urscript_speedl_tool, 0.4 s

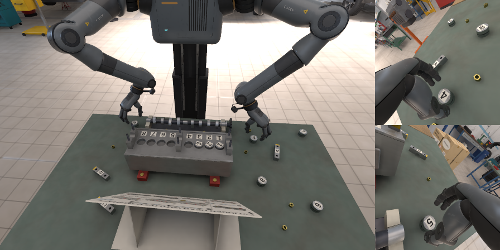R -294 647 735, 1 100 0, -77 0 -64, 60, tips 17 9 123, 27 85 125, 6 85 125, -13 40 67. L 313 658 617, 0 100 0, -81 0 58, 55, tips 16 -11 124, 27 -83 125, 6 -83 124, -13 -40 66. Base. Camera 704, -1 69 72, 100 2 0

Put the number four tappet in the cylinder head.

speedl(in_tool([0.000, 0.000, 0.000, 0.00, 0.00, 0.00]), a=5) # right
rq_move(96) # right
set_thumb([0.000, 0.000, 0.000]) # right
set_index([0.000, 0.000, 0.000]) # right
set_middle([0.000, 0.000, 0.000]) # right
set_ring([0.000, 0.000, 0.000]) # right
speedl(in_tool([0.002, -0.003, 0.060, 0.00, 0.00, 0.00]), a=5) # left
rq_move(133) # left
set_thumb([0.000, -0.002, 0.000]) # left
set_index([0.000, 0.007, 0.000]) # left
set_middle([0.000, 0.004, 0.000]) # left
set_ring([0.000, 0.000, 0.000]) # left
set_base([0.000, 0.000, 0.000])
